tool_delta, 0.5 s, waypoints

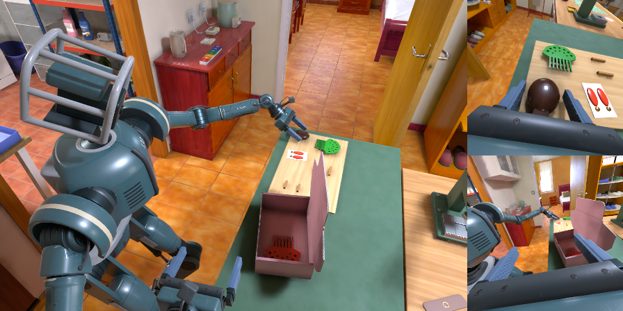R -60 574 332, 26 18 95, 96 -8 -25, 110. L 281 830 1082, 75 56 -36, -43 0 -90, 74. Base. Camera 1720, -1 66 75, 100 2 0

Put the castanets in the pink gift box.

R500500500 L497500502500500500497 B500500500
